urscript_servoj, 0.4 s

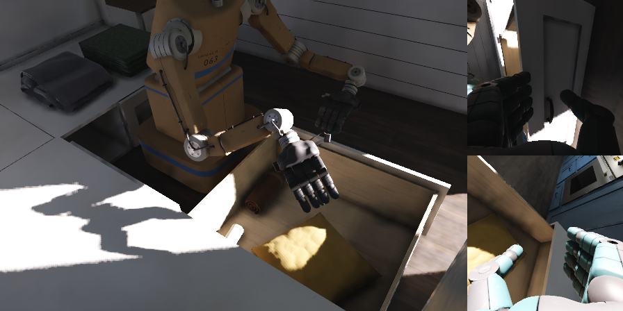R joints 48 19 108 -18 -79 66, 791 -323 448, 77 -37 -52, 20 -63 75, 90, tips 0 -61 180, 43 55 183, 14 55 183, -14 55 183, -43 55 183. L joints 39 36 80 91 -86 -87, 597 184 283, 0 -85 -53, -1 53 -85, 59, tips 0 46 180, 43 -39 184, 14 -39 184, -14 -39 184, -43 -39 184. Torso joints 6. Camera 1056 -993 1263, -48 56 -67, 79 60 -7
servoj([0.8393, 0.3247, 1.8886, -0.3183, -1.3814, 1.1447]) # right
rq_move(109) # right
set_thumb([0.000, -0.061, 0.180]) # right
set_index([0.043, 0.055, 0.183]) # right
set_middle([0.014, 0.055, 0.183]) # right
set_ring([-0.014, 0.055, 0.183]) # right
set_little([-0.043, 0.055, 0.183]) # right
servoj([0.6748, 0.6252, 1.3967, 1.5876, -1.4988, -1.5104]) # left
rq_move(159) # left
set_thumb([0.000, 0.046, 0.180]) # left
set_index([0.043, -0.039, 0.184]) # left
set_middle([0.014, -0.039, 0.184]) # left
set_ring([-0.014, -0.039, 0.184]) # left
set_little([-0.043, -0.039, 0.184]) # left
set_torso([0.006])

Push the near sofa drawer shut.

servoj([0.9399, 0.2543, 1.7774, -0.4972, -1.4509, 1.4221]) # right
rq_move(134) # right
set_thumb([0.000, -0.052, 0.180]) # right
set_index([0.043, 0.047, 0.183]) # right
set_middle([0.014, 0.047, 0.183]) # right
set_ring([-0.014, 0.047, 0.183]) # right
set_little([-0.043, 0.047, 0.183]) # right
servoj([0.6975, 0.5127, 1.2483, 1.4772, -1.4690, -1.6344]) # left
rq_move(183) # left
set_thumb([0.000, 0.038, 0.180]) # left
set_index([0.043, -0.031, 0.184]) # left
set_middle([0.014, -0.031, 0.184]) # left
set_ring([-0.014, -0.031, 0.184]) # left
set_little([-0.043, -0.031, 0.184]) # left
